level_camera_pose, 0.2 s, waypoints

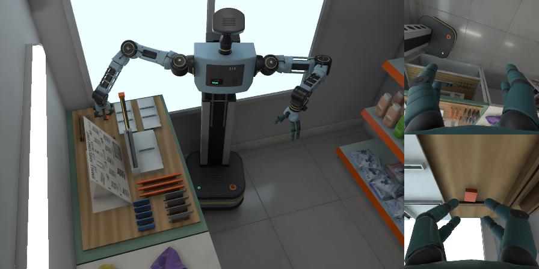R -555 1535 1611, -13 91 38, -95 0 -30, 43, tips 19 -29 131, 19 30 131, -19 29 131, -19 -29 131. L 463 1354 1317, -12 99 -7, 52 0 -86, 112, tips 19 66 131, 19 -66 131, -19 -66 131, -19 66 131. Base. Camera 1611, 2 73 68, 100 -2 0
R361884653487591538405500470043t500500500i500500500m500500500r500500500 L616839579488599493552500414112t500500500i500500500m500500500r500500500 B500500500

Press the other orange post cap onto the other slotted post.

R361884654491591539402498481043i500499500r500501500 L616839579488599493551500414112i500501500 B500500501
